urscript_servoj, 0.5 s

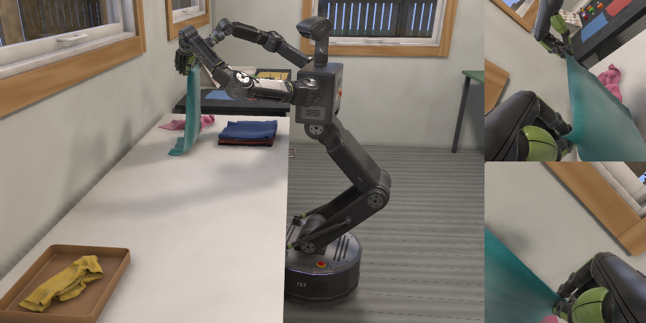R joints 118 6 -90 59 86 -67 33, 613 58 1174, 18 3 -98, 89 41 17, 0, tips 17 42 125, 22 55 127, 2 47 125, -13 47 122, -28 49 109. L joints 104 48 -63 65 108 -87 -39, 564 281 1175, 20 -8 -98, -45 87 -17, 0, tips 13 -48 122, 22 -51 126, 3 -45 125, -13 -47 122, -28 -49 109. Torso joints 354. Base. Camera -325 2002 1534, 32 -87 -38, -94 -34 0
servoj([2.0604, 0.0999, -1.5686, 1.0380, 1.4978, -1.1768, 0.5800]) # right
rq_move(255) # right
set_thumb([0.017, 0.042, 0.125]) # right
set_index([0.022, 0.055, 0.127]) # right
set_middle([0.002, 0.047, 0.125]) # right
set_ring([-0.013, 0.047, 0.122]) # right
set_little([-0.028, 0.049, 0.109]) # right
servoj([1.8182, 0.8326, -1.1028, 1.1309, 1.8918, -1.5220, -0.6879]) # left
rq_move(255) # left
set_thumb([0.013, -0.048, 0.122]) # left
set_index([0.022, -0.051, 0.126]) # left
set_middle([0.003, -0.045, 0.125]) # left
set_ring([-0.013, -0.047, 0.122]) # left
set_little([-0.028, -0.049, 0.109]) # left
set_torso([0.354])
set_base([0.000, 0.000, 0.0000])

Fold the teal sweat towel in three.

servoj([2.0656, 0.0993, -1.5730, 1.0338, 1.5042, -1.1743, 0.5761]) # right
set_thumb([0.020, 0.078, 0.105]) # right
set_index([0.019, 0.030, 0.116]) # right
set_middle([0.006, 0.037, 0.119]) # right
set_ring([-0.013, 0.048, 0.122]) # right
set_little([-0.028, 0.050, 0.109]) # right
servoj([1.8205, 0.8274, -1.0973, 1.1228, 1.8890, -1.5291, -0.6874]) # left
rq_move(254) # left
set_thumb([0.020, -0.078, 0.104]) # left
set_index([0.019, -0.029, 0.115]) # left
set_middle([0.006, -0.037, 0.120]) # left
set_little([-0.028, -0.050, 0.109]) # left
set_torso([0.406])
set_base([0.000, 0.000, -0.0004])
